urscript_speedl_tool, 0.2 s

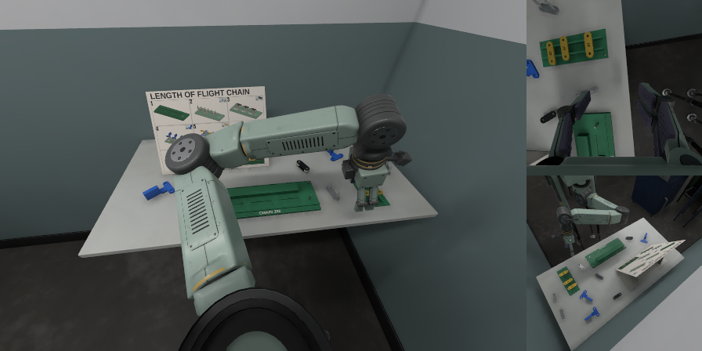R 261 400 336, 26 95 16, 2 16 -99, 76. Base. Camera 530, 0 71 71, 100 0 0

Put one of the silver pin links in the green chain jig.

speedl(in_tool([-0.051, -0.177, 0.116, -0.09, 0.19, -0.64]), a=5)
rq_move(112)
set_base([0.000, 0.000, 0.00])
